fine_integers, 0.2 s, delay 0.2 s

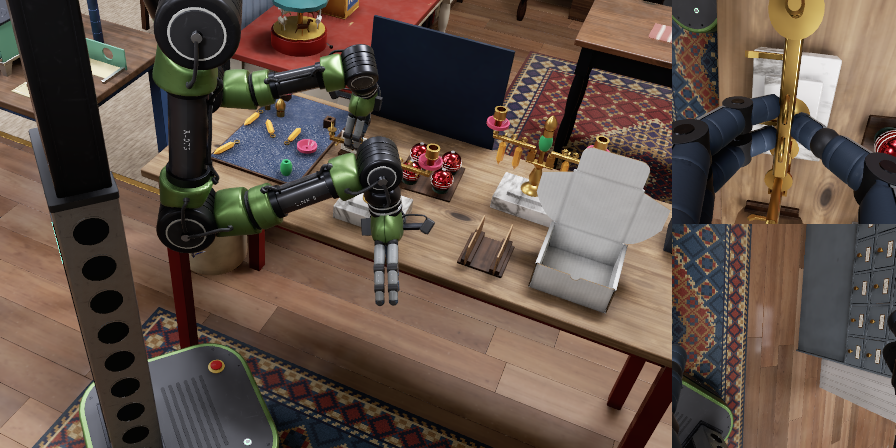R 344 -413 259, -17 -61 -77, -51 -62 60, 126, tips 0 -75 146, 12 74 147, -12 74 147. L 526 95 201, -10 -4 -99, 74 66 -10, 4, tips 0 11 144, 12 -10 146, -12 -9 146. Base. Camera -175 -1187 1221, 34 67 -66, 91 -42 5
34406,-41297,25922,23459,-7262,250,12610,0,-7488,14558,1151,7368,14672,-1152,7368,14672,52575,9497,20061,-12563,-27904,1198,378,0,1142,14426,1151,-952,14598,-1152,-938,14555,0,0,0

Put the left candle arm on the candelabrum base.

34358,-41282,25946,23454,-7265,265,12610,0,-7483,14560,1152,7360,14675,-1151,7360,14675,52532,9333,18347,-12560,-27899,1186,0,0,-1075,13314,1152,1027,13602,-1151,936,13583,9,-2,1
